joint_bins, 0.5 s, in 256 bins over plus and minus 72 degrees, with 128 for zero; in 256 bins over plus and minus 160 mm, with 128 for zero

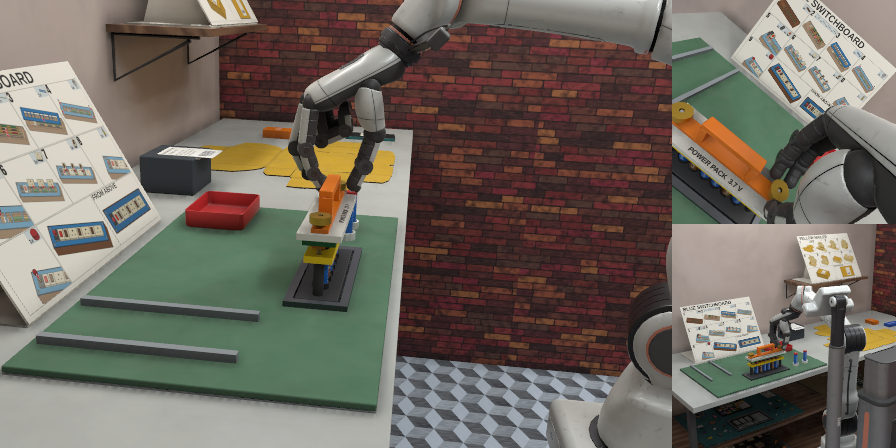R joints 16 -13 98 -4 72 -46, 541 -62 132, -1 1 -100, 99 12 -1, 25, tips 21 43 176, 34 89 177, 9 90 178, -15 61 80, -31 60 72. Torso joints 196. Base. Camera 439 895 368, 10 -95 -30, -99 -12 4

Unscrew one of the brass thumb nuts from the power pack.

106 126 130 71 133 220 51 128 127 128 128 129 127 128 129 128 129 124 137 127 127 135 128 128 128 128
